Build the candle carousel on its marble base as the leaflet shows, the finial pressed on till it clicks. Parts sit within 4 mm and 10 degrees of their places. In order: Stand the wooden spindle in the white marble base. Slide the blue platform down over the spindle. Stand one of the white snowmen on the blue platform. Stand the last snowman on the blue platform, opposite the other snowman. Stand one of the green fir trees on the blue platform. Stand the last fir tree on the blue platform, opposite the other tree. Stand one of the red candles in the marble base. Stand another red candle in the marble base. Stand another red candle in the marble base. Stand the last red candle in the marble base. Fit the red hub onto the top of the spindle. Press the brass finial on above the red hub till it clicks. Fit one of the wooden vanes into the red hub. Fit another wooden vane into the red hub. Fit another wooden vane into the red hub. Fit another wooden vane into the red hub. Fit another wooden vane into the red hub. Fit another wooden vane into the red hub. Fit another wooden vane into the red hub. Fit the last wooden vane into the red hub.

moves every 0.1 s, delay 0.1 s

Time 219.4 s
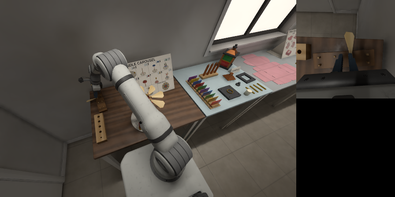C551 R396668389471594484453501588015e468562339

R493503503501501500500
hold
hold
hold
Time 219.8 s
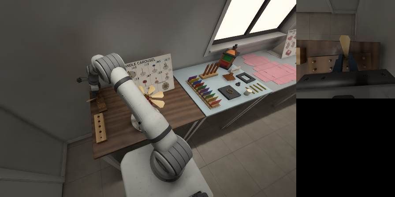C551 R393669390471594485454500589015e465566340

R500506502500500501509
R500513502
R501514502
R500511501
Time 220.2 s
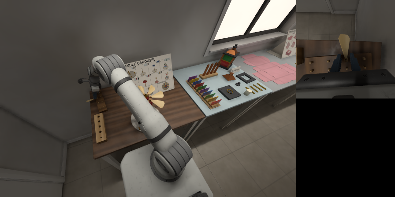C551 R393673391470594484454500589024e465568341

R500505500
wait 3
R500500500500500500484
hold
hold
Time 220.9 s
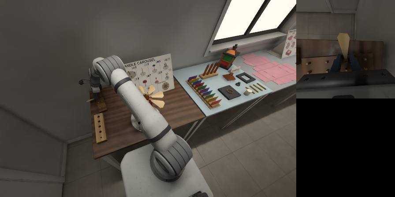C551 R393675391470594485454500589024e464569342

hold
hold
hold
R501498500499500501500
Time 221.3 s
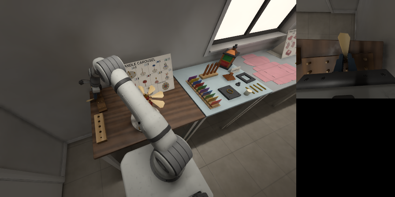C551 R393675391470594485454500589011e464569342

R501496500498500503495
R500490500498500503500
R500482499
R507473496500501501500
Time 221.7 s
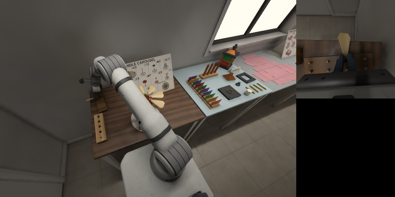C551 R393672391467593482454500589011e465569342

R520466490500503500500
R532462485500507499500
R539462480500511498500
R543464478500513498500
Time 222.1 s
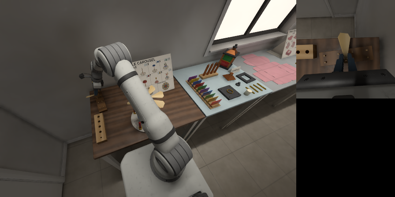C551 R403657386466593486461500592011e472554337

R546465477499514498500
R547467476499514498500
R548469475500514498500
R548471475500514499500
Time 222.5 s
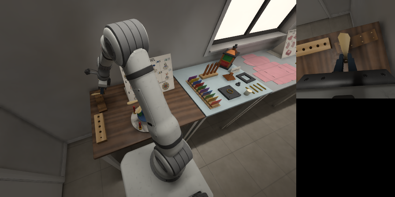C551 R423642376465593493481501598011e487534323

R549472474499514499500
R550474474499513499500
R550475473500513500500
R550476473500514500500
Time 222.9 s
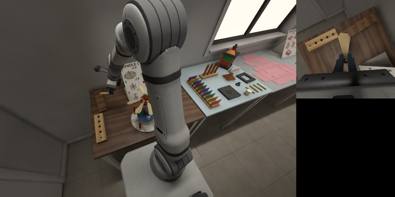C551 R444630366465593500501501600011e504521306

R550477473499514500500
R550477473499513500500
R550478472499514500500
R547480473499513500500
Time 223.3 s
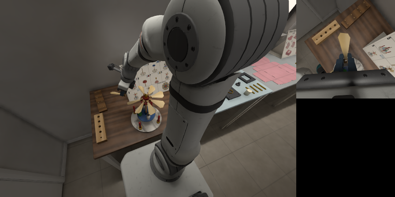C551 R466620354464593507522501598011e520514284

R542482477499512500500
R534486483499510500500
R524491487500508501500
R514496492500506500500
